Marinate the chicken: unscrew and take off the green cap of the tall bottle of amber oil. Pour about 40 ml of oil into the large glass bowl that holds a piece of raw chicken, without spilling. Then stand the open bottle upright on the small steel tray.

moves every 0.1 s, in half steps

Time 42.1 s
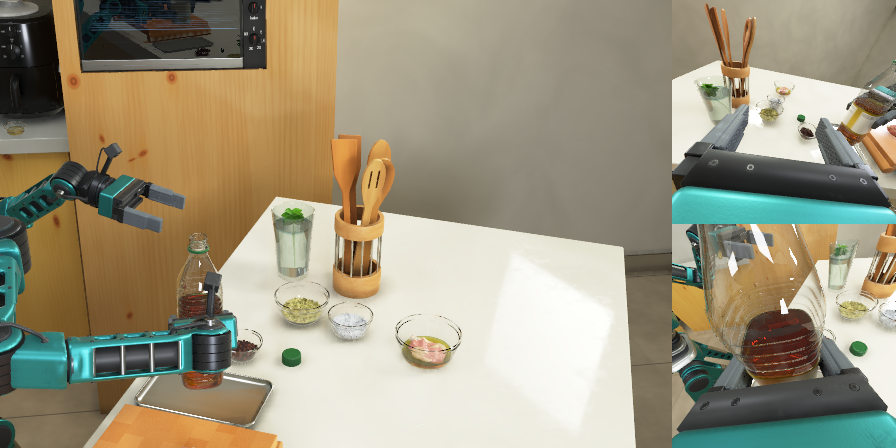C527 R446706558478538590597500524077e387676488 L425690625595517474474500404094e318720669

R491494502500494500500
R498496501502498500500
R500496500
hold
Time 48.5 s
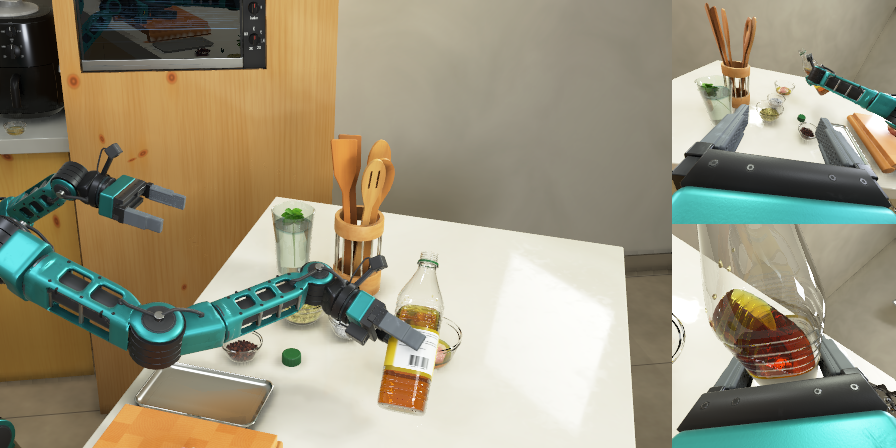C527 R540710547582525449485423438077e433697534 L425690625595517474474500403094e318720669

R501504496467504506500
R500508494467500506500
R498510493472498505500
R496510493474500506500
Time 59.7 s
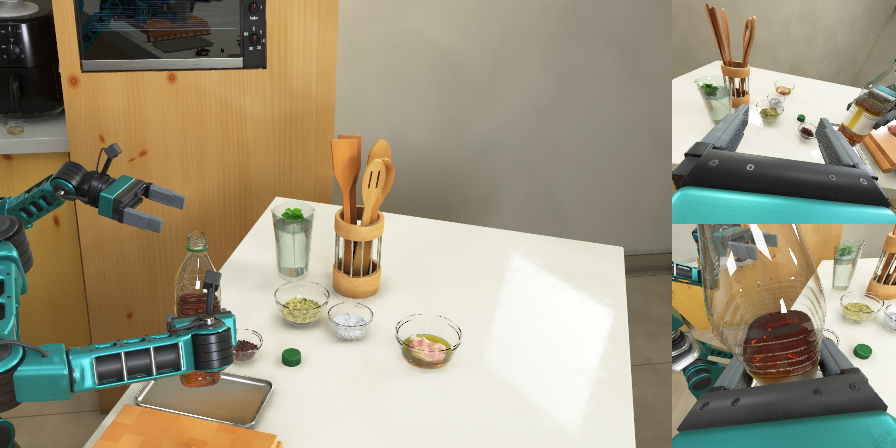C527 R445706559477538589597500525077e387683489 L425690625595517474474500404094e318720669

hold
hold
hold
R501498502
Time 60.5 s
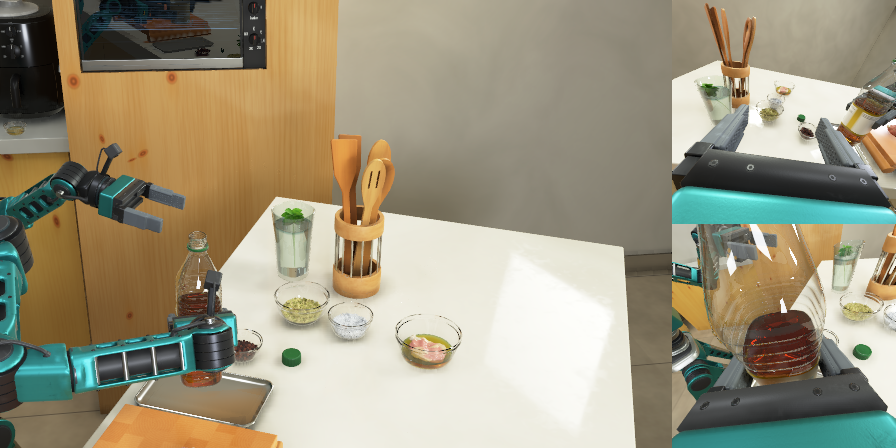C527 R446706559477538590597500525077e388683489 L425690625595517474474500404094e318720669

R498506500
R500516500502500500500
R500524498
R500526498
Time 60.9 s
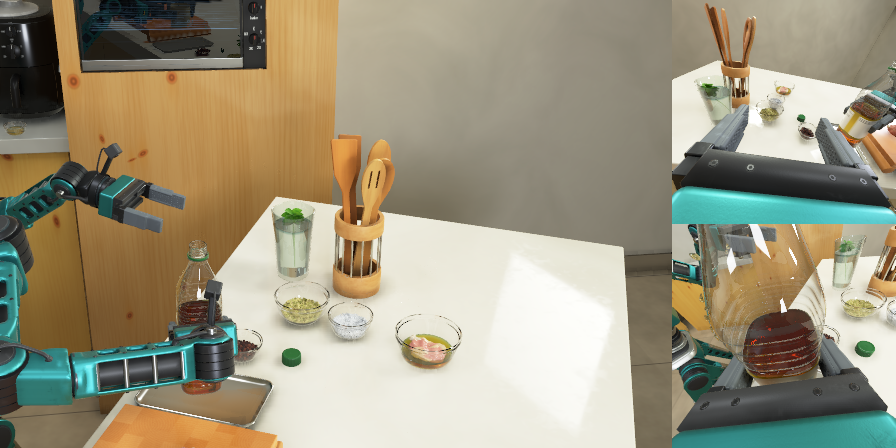C527 R446711559477537590597500525077e388684489 L425690625595517474474500404094e318720669

R498526500
R498520500
R500514500
R500508500
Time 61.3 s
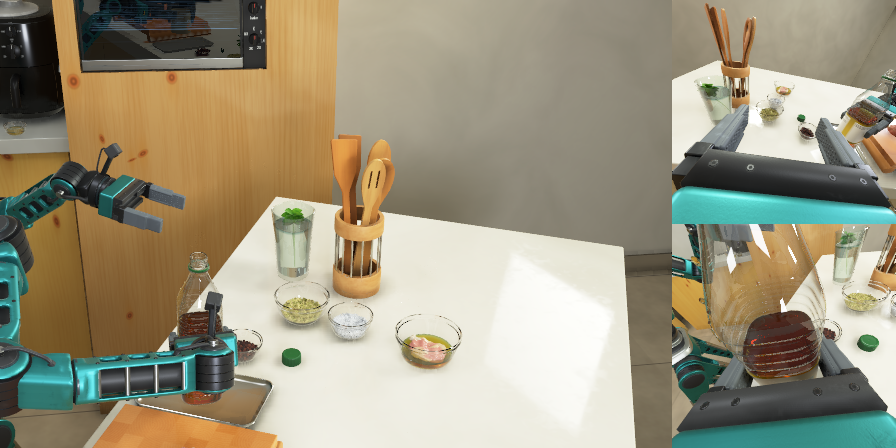C527 R446715559477537590597500525077e388685489 L425690625595517474474500404094e318720669

hold
R498498500
hold
R500498500
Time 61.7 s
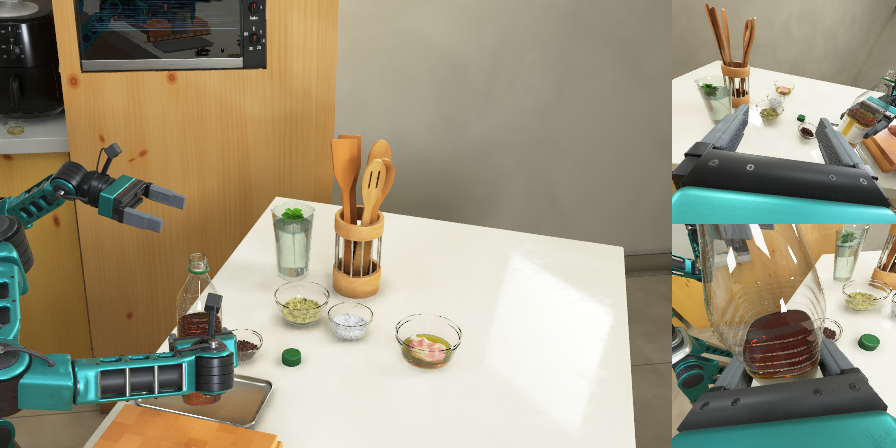C527 R445716559477537590597500525077e388685489 L425690625595517474474500404094e318720669

hold
hold
R500500500500500500517
hold
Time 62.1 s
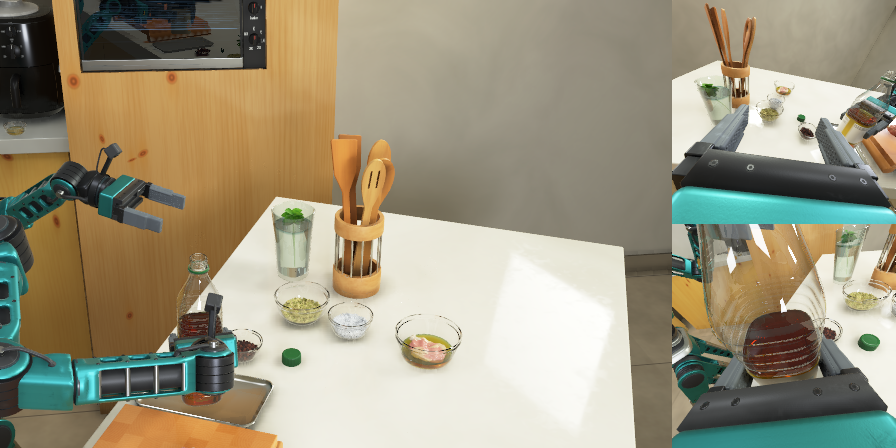C527 R445716559477537590597500525077e388685489 L425690625595517474474500404094e318720669

hold
hold
hold
hold
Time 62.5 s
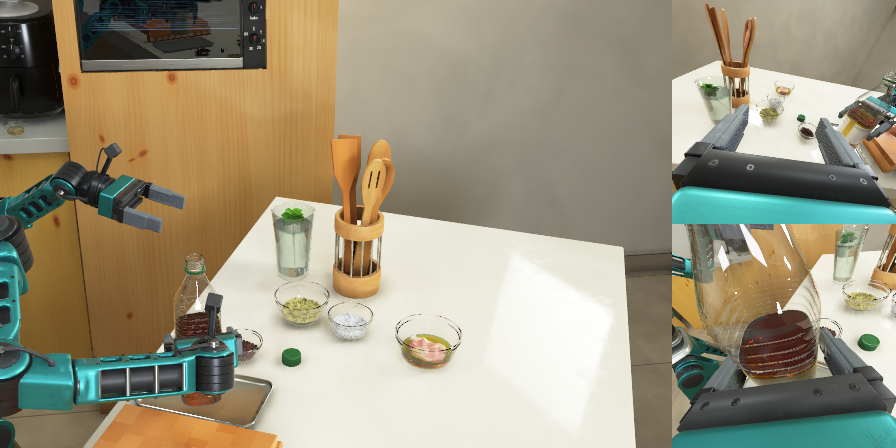C527 R446716559477537590597500525094e388685489 L425690625595517474474500404094e318720669

R499500496
R502496490
R506490477
R510484461
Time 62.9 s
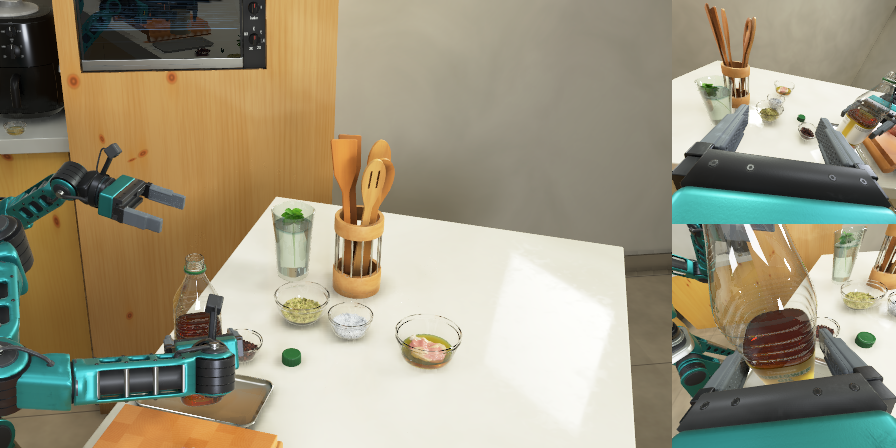C527 R446714555477537590597500525094e388685489 L425690625595517474474500404094e318720669

R513478448
R516474438
R516476438
R516478446e514496503
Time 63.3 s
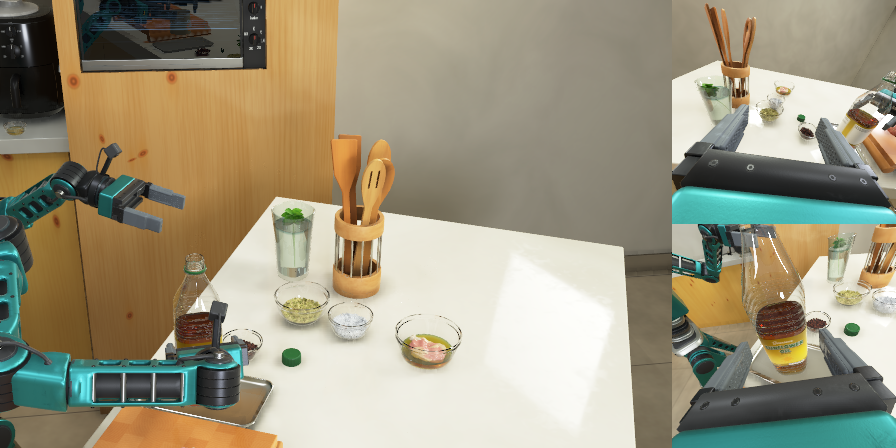C527 R449709544477537590597500525094e389683489 L425690625595517474474500404094e318720669

R513482458e514498503
R507488473e510500502
R503492486
R501498494
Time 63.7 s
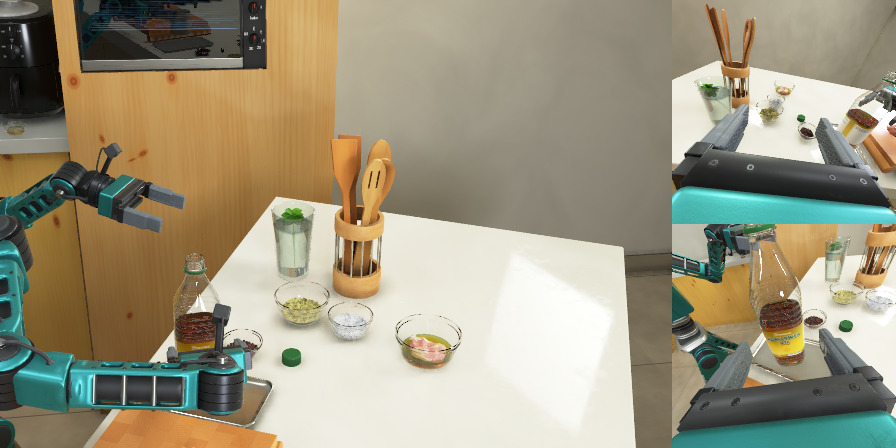C527 R451706537477537590597500525094e391683490 L425690625595517474474500404094e318720669

hold
hold
hold
hold
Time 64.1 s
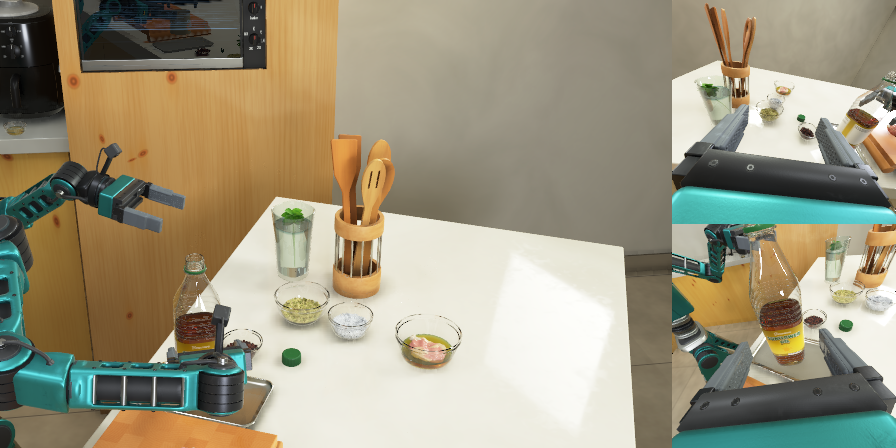C527 R451706537477537590597500525094e391683490 L425690625595517474474500404094e318720669

hold
hold
hold
hold
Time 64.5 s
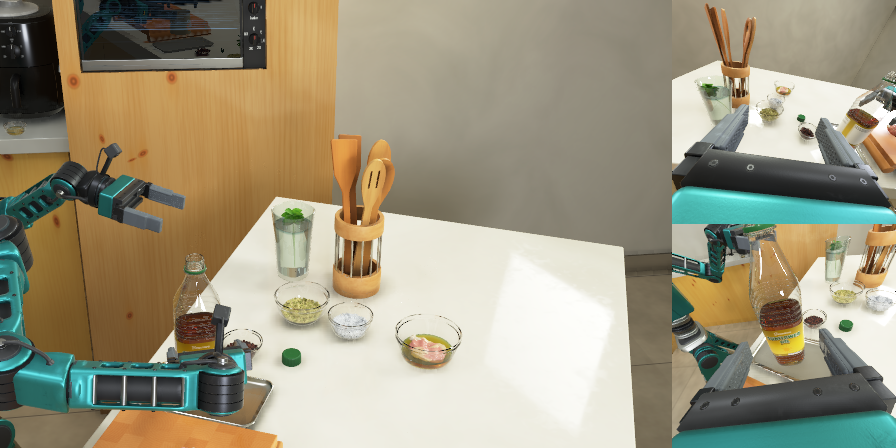C527 R451706537477537590597500525094e391683490 L425690625595517474474500404094e318720669

hold
hold
hold
hold
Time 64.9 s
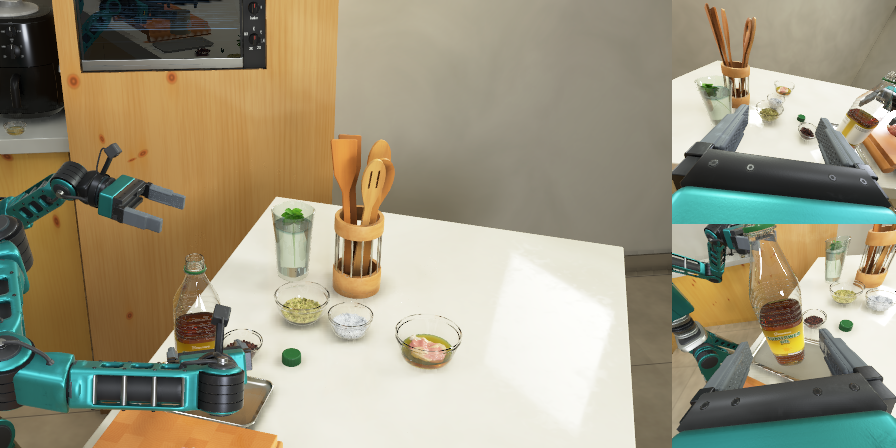C527 R451706537477537590597500525094e391683490 L425690625595517474474500404094e318720669

hold
hold
hold
hold
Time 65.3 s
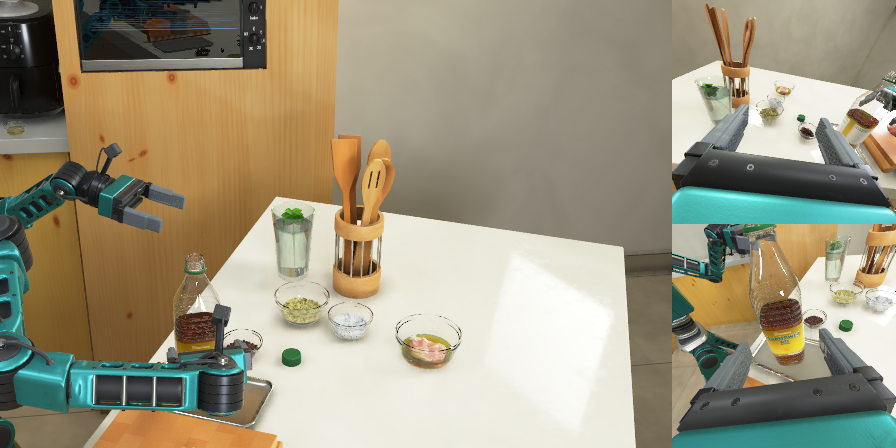C527 R451706537477537590597500525094e391683490 L425690625595517474474500404094e318720669

done
